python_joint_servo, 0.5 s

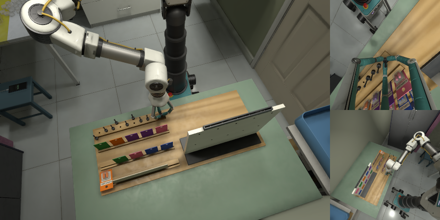R joints 86 43 -121 121 68 -63 66, 449 -144 43, 0 0 -100, 95 31 0, 10, tips 0 -11 199, 10 6 199, -10 6 199. Torso joints 456. Base. Camera 851 -149 889, -44 3 -90, 13 99 -4
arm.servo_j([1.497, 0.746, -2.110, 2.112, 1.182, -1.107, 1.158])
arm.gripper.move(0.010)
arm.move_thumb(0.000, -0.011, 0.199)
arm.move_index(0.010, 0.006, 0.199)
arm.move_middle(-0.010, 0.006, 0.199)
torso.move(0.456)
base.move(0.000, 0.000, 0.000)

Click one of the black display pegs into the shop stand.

arm.servo_j([1.476, 0.755, -2.114, 2.265, 0.841, -1.143, 1.436])
arm.gripper.move(0.000)
arm.move_thumb(0.000, 0.000, 0.195)
arm.move_index(-0.003, -0.002, 0.194)
arm.move_middle(0.004, -0.003, 0.194)
torso.move(0.457)
